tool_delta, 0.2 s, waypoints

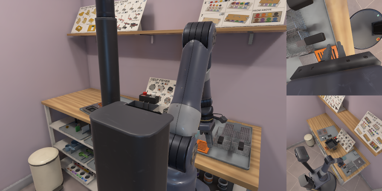R 332 485 718, 22 97 -14, -54 0 -84, 21. Base. Camera 563, 0 31 95, 100 0 0

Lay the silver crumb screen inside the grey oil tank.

R497503512 B500500500
